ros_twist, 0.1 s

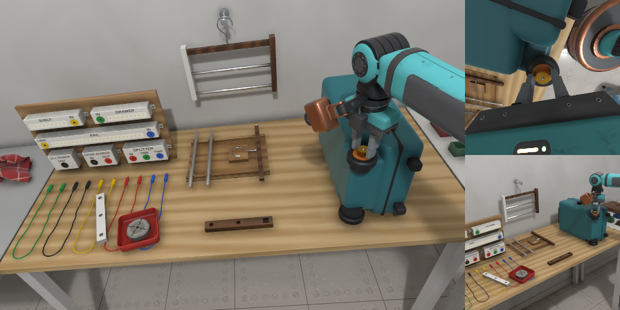R 601 -59 1043, 0 0 -100, -99 -13 0, 33. Camera 160 393 1570, 72 -22 -66, -39 -91 -12

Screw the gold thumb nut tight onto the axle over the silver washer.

twist: {linear: {x: 0.001, y: 0.002, z: 0.009}, angular: {x: 0.00, y: 0.00, z: 0.00}}
gripper: {position: 0.000}
